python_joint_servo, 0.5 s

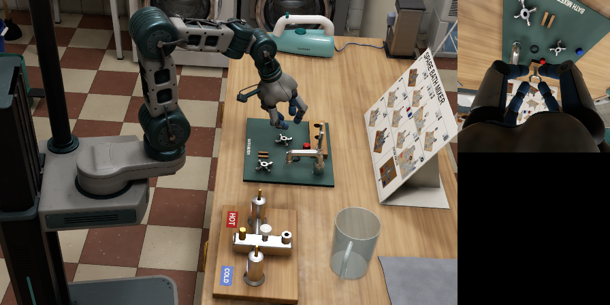R joints -6 -10 -12 126 3 44 -41, 572 96 168, 38 6 -92, 54 80 27, 32, tips 0 -25 158, 25 0 158, 0 25 158, -25 0 158. Torso joints 579. Base. Camera 187 -1316 1221, 12 77 -63, 99 -13 3
arm.servo_j([-0.099, -0.168, -0.205, 2.197, 0.056, 0.761, -0.713])
arm.gripper.move(0.032)
arm.move_thumb(0.000, -0.025, 0.158)
arm.move_index(0.025, 0.000, 0.158)
arm.move_middle(0.000, 0.025, 0.158)
arm.move_ring(-0.025, 0.000, 0.158)
torso.move(0.579)
base.move(0.000, 0.000, 0.000)

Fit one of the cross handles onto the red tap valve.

arm.servo_j([-0.211, -0.157, 0.337, 1.745, 0.003, 1.040, -0.622])
arm.move_thumb(0.000, -0.026, 0.158)
